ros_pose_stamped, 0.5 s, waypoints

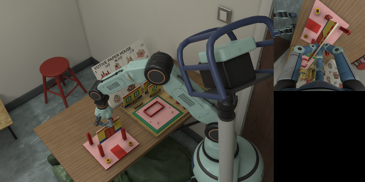R 536 11 210, -1 0 -100, 87 -49 -1, 0, tips 0 -10 146, 5 4 145, -5 4 145. Base. Camera -25 841 1376, 29 -66 -69, -94 -32 -10
pose: {position: {x: 0.5359, y: 0.0109, z: 0.2096}, orientation: {x: -0.864, y: -0.503, z: 0.002, w: 0.003}}
gripper: {position: 0.0000}
thumb: {thumb_x: 0.0000, thumb_y: -0.0100, thumb_z: 0.1456}
index: {index_x: 0.0054, index_y: 0.0039, index_z: 0.1447}
middle: {middle_x: -0.0046, middle_y: 0.0036, middle_z: 0.1452}
base: {forward: 0.0000, left: 0.0000, turn_left: 0.000}

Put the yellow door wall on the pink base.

pose: {position: {x: 0.5356, y: 0.0119, z: 0.1582}, orientation: {x: -0.863, y: -0.505, z: 0.007, w: -0.001}}
gripper: {position: 0.0318}
thumb: {thumb_x: 0.0000, thumb_y: 0.0159, thumb_z: 0.1286}
index: {index_x: -0.0241, index_y: -0.0141, index_z: 0.1170}
middle: {middle_x: 0.0243, middle_y: -0.0146, middle_z: 0.1175}
